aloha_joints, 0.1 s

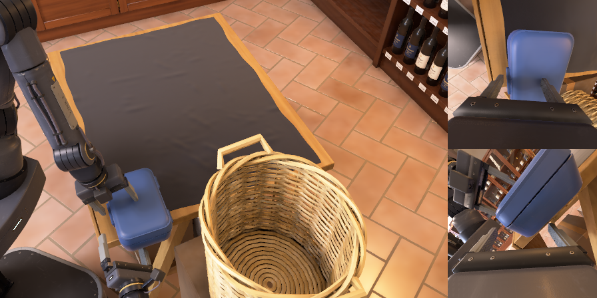R joints 4 101 26 47 26 87 -85, 423 137 11, -65 76 0, 55 47 -69, 110. L joints -27 31 -22 130 -61 23 14, 382 206 76, 21 17 -96, 74 62 27, 80. Torso joints 511. Camera 883 -333 1067, -24 62 -75, 93 37 0
[-0.463, 0.547, -0.381, 2.271, -1.071, 0.401, 0.245, 0.73, 0.066, 1.761, 0.452, 0.828, 0.451, 1.526, -1.492, 1.00, 0.511]

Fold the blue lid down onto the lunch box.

[-0.440, 0.551, -0.366, 2.267, -1.050, 0.399, 0.218, 0.73, 0.042, 1.751, 0.436, 0.808, 0.472, 1.545, -1.367, 1.00, 0.511]
